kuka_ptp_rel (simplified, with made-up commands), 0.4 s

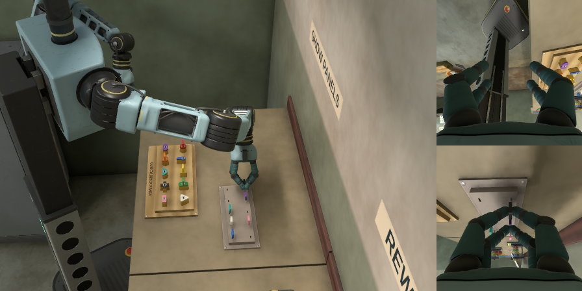R joints 74 38 -110 82 -106 86 -100, 433 -300 58, -23 -41 -88, 87 -48 0, 0, tips 19 -6 130, 19 10 130, -19 5 130, -19 -5 131. L joints 62 78 -97 136 -94 65 9, 230 188 134, -30 -31 -90, 72 -70 0, 64, tips 18 40 131, 19 -40 131, -19 -40 131, -19 40 131. Torso joints 850. Base. Camera -209 -1192 1255, 38 62 -68, 85 -53 -1

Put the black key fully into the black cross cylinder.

R: PTP_REL {A1 4.95, A2 6.04, A3 1.42, A4 18.72, A5 1.78, A6 7.51, A7 10.23}
R: SET_thumb({thumb_x 0.0, thumb_y 7.5, thumb_z -6.5})
R: SET_index({index_x 0.0, index_y -9.5, index_z -13.5})
R: SET_middle({middle_x 0.0, middle_y -9.0, middle_z -13.4})
R: SET_ring({ring_x 0.0, ring_y 8.8, ring_z -13.3})
L: PTP_REL {A1 -0.01, A2 0.05, A3 0.00, A4 0.06, A5 -0.03, A6 -0.01, A7 0.01}
L: GRIP(64.7)
